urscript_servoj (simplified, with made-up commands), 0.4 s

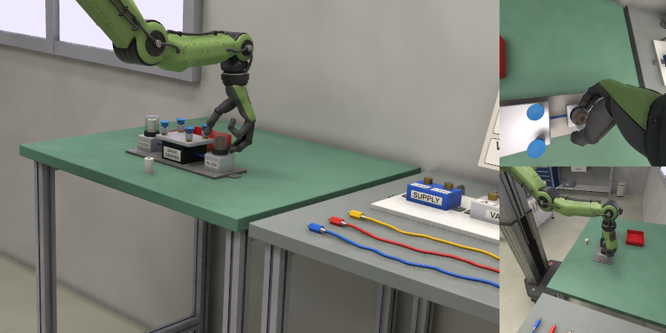R joints 39 3 52 -89 41, 583 -171 924, -41 37 -83, 61 -56 -56, 55, tips 15 12 124, 24 81 125, 6 82 125, -10 40 65. Torso joints 871. Base. Camera -865 -1447 1354, 75 61 -25, 64 -77 4
servoj([0.6780, 0.0488, 0.9118, -1.5512, 0.7116])
rq_move(110)
set_thumb([0.015, 0.012, 0.124])
set_index([0.024, 0.081, 0.125])
set_middle([0.006, 0.082, 0.125])
set_ring([-0.010, 0.040, 0.065])
set_torso([0.871])
set_base([0.000, 0.000, 0.0000])

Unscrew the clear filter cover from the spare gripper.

servoj([0.5727, 0.0488, 1.0984, -1.6698, 1.6516])
rq_move(109)
set_index([0.024, 0.082, 0.125])
set_ring([-0.010, 0.041, 0.066])
set_base([0.000, 0.000, 0.0001])
